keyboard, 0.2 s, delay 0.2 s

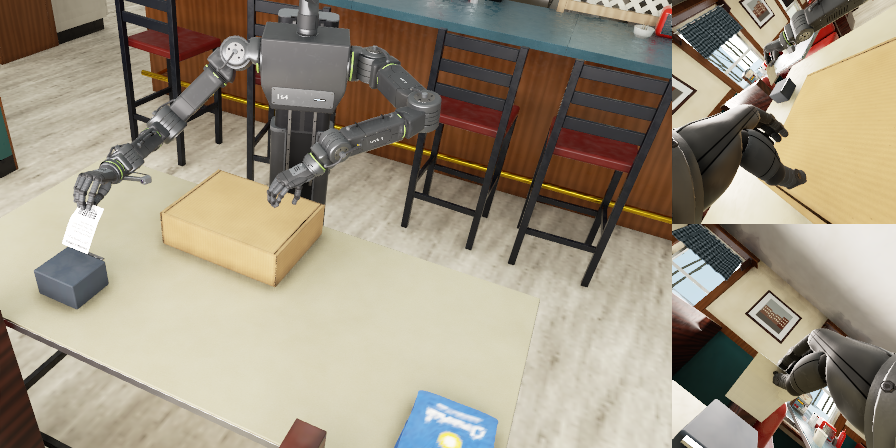R -517 829 1170, -20 58 -79, -14 -82 -56, 0, tips 12 34 104, 17 43 105, 3 42 106, -10 40 101, -23 40 92. L -62 856 1303, -18 98 -7, 90 20 38, 50, tips 13 -6 105, 17 -69 105, 3 -70 105, -10 -69 102, -23 -71 92. Base. Camera 1031, 5 58 82, 100 -9 0

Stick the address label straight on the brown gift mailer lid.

R> d19 r8 w14 e1 L> a4 f1 s2 e1 l1 x17 thumb 0 1 0 index 1 3 0 middle 0 3 0 ring 0 2 0 little 0 3 0
